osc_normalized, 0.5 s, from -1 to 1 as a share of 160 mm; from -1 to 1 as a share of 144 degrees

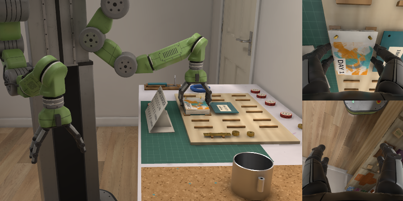R 404 -140 30, 0 0 -100, 0 100 0, 126, tips 18 -74 147, 18 74 147, -18 74 147, -18 -74 147. L 228 496 43, 0 1 -100, 44 90 1, 95, tips 18 56 147, 18 -55 146, -18 -55 146, -18 56 147. Base. Camera 1339 -315 490, -84 45 -31, 47 88 0

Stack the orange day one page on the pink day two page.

[0.000, 0.000, 0.000, 0.000, 0.000, 0.000, -1.00, 0.000, 0.000, 0.000, 0.000, 0.000, 0.000, 0.000, 0.000, 0.000, 0.000, 0.000, 0.000, 0.000, 0.000, 0.000, 0.000, 0.000, 0.000, -0.61, 0.000, 0.068, -0.005, 0.000, -0.101, -0.006, 0.000, -0.107, -0.006, 0.000, 0.120, -0.007, 0.000, 0.000, 0.000]
